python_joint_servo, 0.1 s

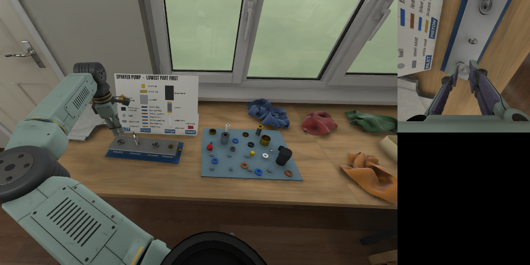R joints -82 100 88 67 81 96 76, 647 467 861, 0 -2 -100, -88 -47 1, 23. Torso joints 586. Base. Camera 236 18 1320, 70 16 -69, 22 -98 0
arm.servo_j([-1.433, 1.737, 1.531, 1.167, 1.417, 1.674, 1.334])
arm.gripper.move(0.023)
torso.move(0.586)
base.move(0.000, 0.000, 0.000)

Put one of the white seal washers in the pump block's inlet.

arm.servo_j([-1.419, 1.682, 1.573, 1.113, 1.465, 1.614, 1.383])
arm.gripper.move(0.012)
